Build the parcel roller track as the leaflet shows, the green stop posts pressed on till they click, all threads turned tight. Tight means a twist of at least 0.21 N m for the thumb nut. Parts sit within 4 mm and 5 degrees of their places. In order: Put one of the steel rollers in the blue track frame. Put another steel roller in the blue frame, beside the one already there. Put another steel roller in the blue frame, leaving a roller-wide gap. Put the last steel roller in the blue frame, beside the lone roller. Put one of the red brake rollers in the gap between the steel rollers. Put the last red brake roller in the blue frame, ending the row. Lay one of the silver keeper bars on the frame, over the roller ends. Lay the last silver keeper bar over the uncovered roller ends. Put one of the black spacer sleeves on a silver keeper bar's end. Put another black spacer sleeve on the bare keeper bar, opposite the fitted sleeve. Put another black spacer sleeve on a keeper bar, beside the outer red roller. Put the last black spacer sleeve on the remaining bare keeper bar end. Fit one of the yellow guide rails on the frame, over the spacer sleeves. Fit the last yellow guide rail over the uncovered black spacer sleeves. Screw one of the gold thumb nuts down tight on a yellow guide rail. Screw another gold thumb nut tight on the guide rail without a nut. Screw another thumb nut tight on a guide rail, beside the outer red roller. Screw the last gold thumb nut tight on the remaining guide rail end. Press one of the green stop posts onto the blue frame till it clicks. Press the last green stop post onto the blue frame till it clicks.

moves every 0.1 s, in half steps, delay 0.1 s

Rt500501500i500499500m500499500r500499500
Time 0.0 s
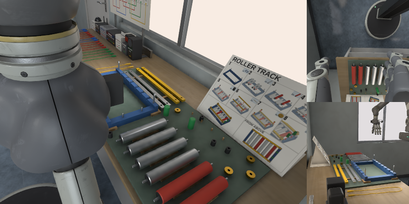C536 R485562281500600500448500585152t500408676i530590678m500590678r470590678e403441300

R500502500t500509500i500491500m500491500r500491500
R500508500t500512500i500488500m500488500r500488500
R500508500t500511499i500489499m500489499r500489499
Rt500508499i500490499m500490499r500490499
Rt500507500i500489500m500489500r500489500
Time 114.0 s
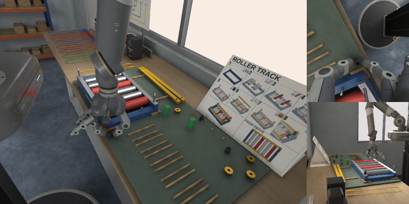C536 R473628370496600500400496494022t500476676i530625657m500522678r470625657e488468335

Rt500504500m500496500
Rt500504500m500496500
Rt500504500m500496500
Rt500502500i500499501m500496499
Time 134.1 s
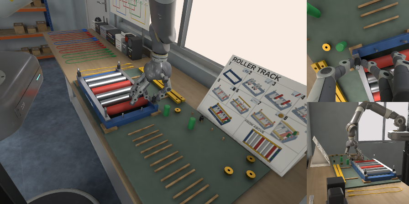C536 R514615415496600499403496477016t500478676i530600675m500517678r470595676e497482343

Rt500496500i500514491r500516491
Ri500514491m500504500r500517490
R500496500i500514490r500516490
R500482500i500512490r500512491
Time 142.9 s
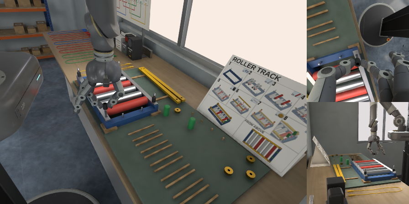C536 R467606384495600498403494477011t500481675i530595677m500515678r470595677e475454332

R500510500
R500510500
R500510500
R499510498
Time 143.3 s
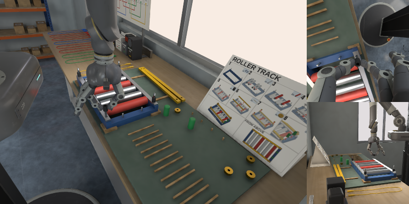C536 R467608384495600498403494477011t500481675i530595677m500515678r470595677e476455333

R499510498
R500510500
R500510500
R500510500
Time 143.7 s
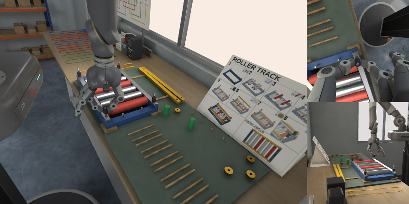C536 R467610384495600498403494477011t500481675i530595677m500515678r470595677e478456335

R500510500
R500510500
R502510499
R500510500
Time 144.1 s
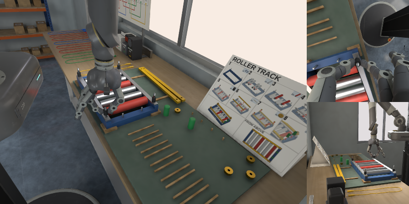C536 R467613384495600498403494477011t500481675i530595677m500515678r470595677e479458337

R500510500
R500510500
R500508500
R500504500
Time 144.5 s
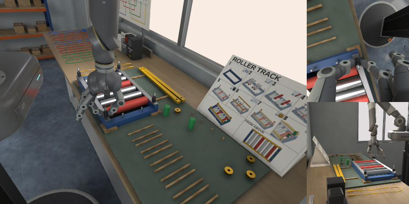C536 R467615384495600498403494477011t500481675i530595677m500515678r470595677e480459339

hold
hold
Rt500507497m500488495
R500500500500502500500t500502499m500496499
Rt500499500m500501500
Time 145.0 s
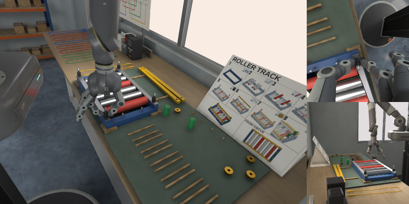C536 R467616384495600498403495477011t500481675i530595677m500515678r470595677e480460339

Rt500498500m500502500
Rt500497500m500503500
Rt500495500i500502499m500505500r500502499
Rt500494500i500515491m500507500r500516491
Rt500497500i500517491r500519489
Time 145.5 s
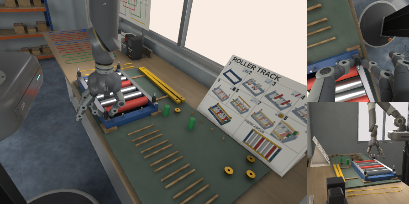C536 R467616384495600498403495478019t500477675i530595676m500519678r470595676e480460339

R500496500t500498500i500516490m500503500r500519488
R500482500i500515489r500515489
R500470500i500512490r500511491
R503464503500500497500i500509492r500507494
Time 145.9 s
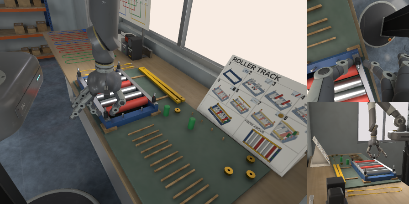C536 R467614384495600498403495478027t500474675i530615665m500524678r470617663e479458338

R506462510500500497500i500505496r500504497
R510464521500500497500
R515468530502500496500
R522470539502500496500
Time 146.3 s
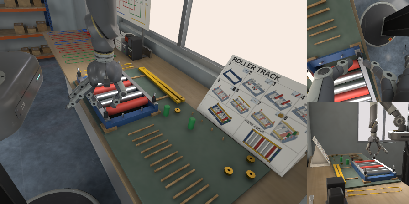C536 R469606387497600499403497478028t500473675i530624657m500524678r470625657e474453334

R523472543
R521478540502500499500
R516486528
R507492515502500499500
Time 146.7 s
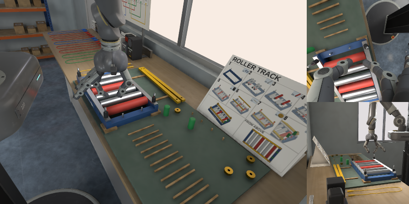C536 R474600395499600500402499478028t500473675i530624657m500524678r470625657e473453335

hold
R500500500
hold
Rt500499501m500501500
Rt500487505i500494505m500513504r500494505
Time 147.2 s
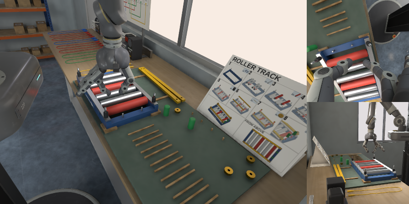C536 R475599397500600500403500478028t500473675i530624657m500524678r470624657e473453335

Rt500464508i500482513m500532506r500486511
Rt500448503i500474517m500550503r500477516
Rt500450496i500473515m500549497r500473515
Rt500467494i500482509m500535494r500481510
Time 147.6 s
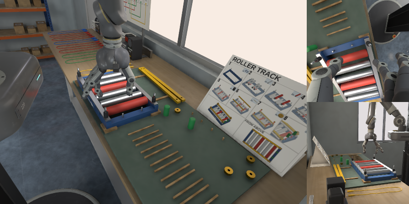C536 R475599397500600500402500478106t500435683i530604672m500565684r470607671e473453335

Rt500482495m500518495r500489505
Rt500490497
Rt500492497
R502500506t500502498i500493500m500495499r500493500
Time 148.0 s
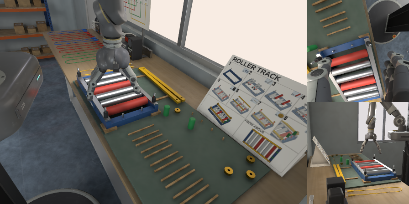C536 R475599397500600500402500478152t500410677i530591678m500590679r470592678e473453335

R511504519t500511499i500487500m500488499r500487500
R520508536499498498500i500488500r500489500
R528510552500494497500t500509500i500488500m500489500r500489500
R532510559502492496500t500507500i500488500m500488500r500489500
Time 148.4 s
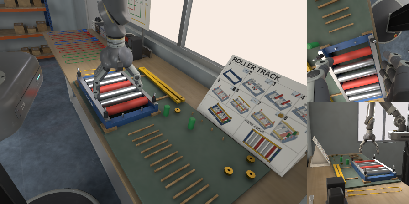C536 R478600403500600500403500477136t500419676i530577678m500578678r470579678e476455338

R533510561502492496500t500507500i500488500m500488500r500489500
R533510561500492494500t500507500i500488500m500488500r500489500
R535510562502490493500t500507499i500488500m500488500r500489500e520532536
R532510562503490495500t500508499i500488500m500488500r500489500
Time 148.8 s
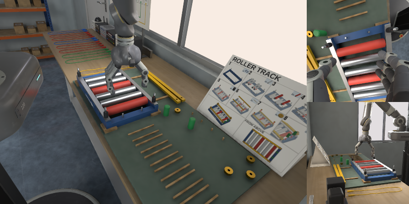C536 R485602417503600500405503470113t500427677i530562678m500563678r470565678e481462346

R533510561503492495500t500509500i500488500m500488500r500489500
R533510561503492495500t500510500i500488500m500488500r500489500
R533510564503490495500t500510500i500488500m500488500r500488500
R533510561502490493500t500511500i500488500m500488500r500488500
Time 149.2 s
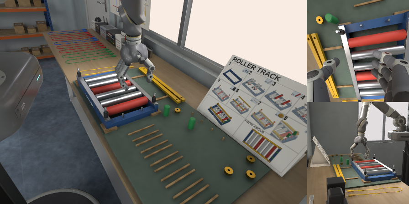C536 R492604429506600502407506465092t500435676i530550678m500550678r470553678e485469354

R533510561502492493500t500511500i500488500m500488500r500488500
R532510562503492495500t500511500i500488500m500488500r500488500
R533510561503490495500t500511500i500488500m500488500r500488500
R535512560503490495500t500512500i500488500m500488500r500487500
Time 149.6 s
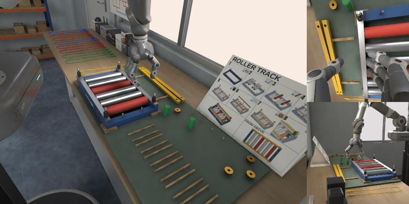C536 R499607443510599504410510458065t500447676i530535678m500536678r470538678e487477363

R533512561503490495500t500512500i500495500m500495500r500488500
R532510562503492495500t500512500i500495500m500495500r500494500
R533510561503492495500t500513500m500497500r500496500
R533514561505492496500t500513500m500497500
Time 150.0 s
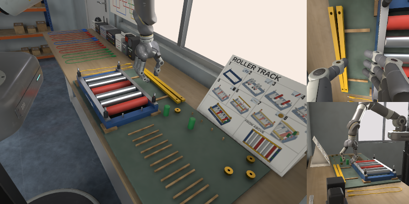C536 R508610458513599506414514451040t500462676i530525678m500525678r470525678e487486371

R532516559505492496500t500502500r500498500
R528518552t500504498i500497499m500497499r500497499
R519520534t500505500i500499500m500499500r500500499
R509520516t500506498i500498499m500498499r500498499
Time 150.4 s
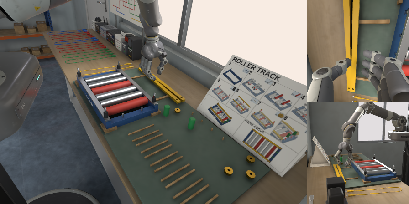C536 R514614470514599508416516448029t500470676i530522678m500522678r470522678e487496379

R504510505t500509498i500497499m500497499r500497499
Rt500499500i500501500m500501500r500501500
R500500500t500501500i500500501m500500501r500500501
Rt500498502i500503501m500502501r500502501
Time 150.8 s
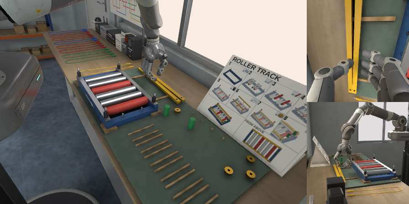C536 R515616472514599509416517448022t500476675i530521677m500521677r470521677e487499381

R500506500
R499524498m500501500r500501500e506516500
R499540498e505526506
R500538500502500499500e504522505
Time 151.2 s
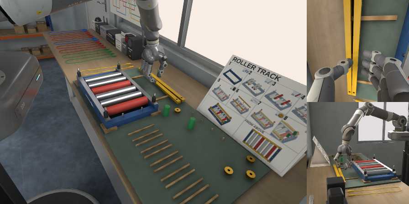C536 R515619471514599509416517448025t500474676i530523678m500523678r470522678e487501381

R498526501
R499518498
R497514497
R489508493
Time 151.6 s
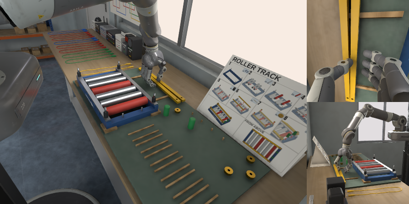C536 R515625471515598510417518448025t500474676i530523678m500523678r470523678e488505383

R481502487
R476500484t500501499
R476500484
R478500487
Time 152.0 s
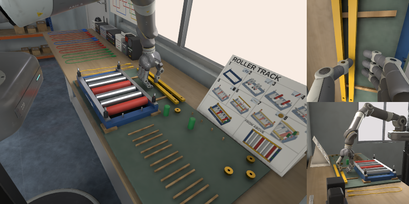C536 R511626469515598510417518448025t500474676i530523678m500523678r470523678e488502382

R482498489
R492494494
R504488502495500504500
R515484508490500513500
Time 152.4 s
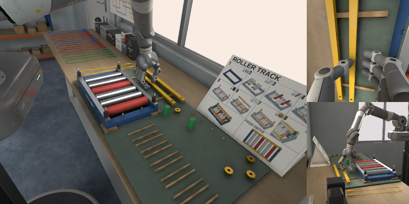C536 R508625467515598509417518448024t500475675i530523678m500523678r470523678e487499381

R519484513485500523500
R523488512485500523500
R519494513490500519500
R509498508493500511500
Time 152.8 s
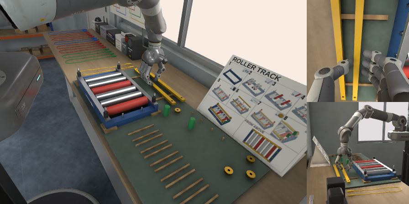C536 R512622470500600500415500447024t500475675i530523678m500523678r470523678e488507384

hold
hold
hold
hold
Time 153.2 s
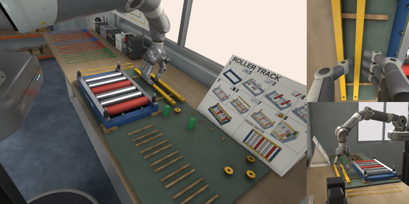C536 R513622470497600498415496447024t500475675i530523678m500523678r470523678e487512386

R499502498
R499506498502500499500
R500514497
R500520497
R500522500
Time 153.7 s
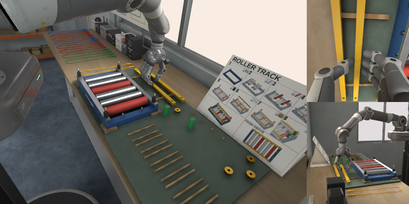C536 R512623470497600498415497447024t500475675i530523678m500523678r470523678e487512386

R498520501
R500512500
hold
hold
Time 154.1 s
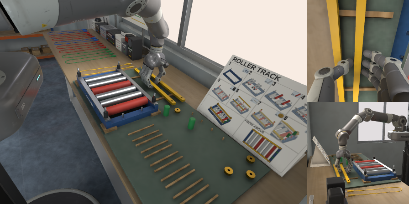C536 R512628470497600498415497447024t500475675i530523678m500523678r470523678e487515386

hold
R497502500t500504500i500495500m500495500r500495500
hold
Ri500495500m500495500r500495500
Rt500499500i500495500m500495500r500495500
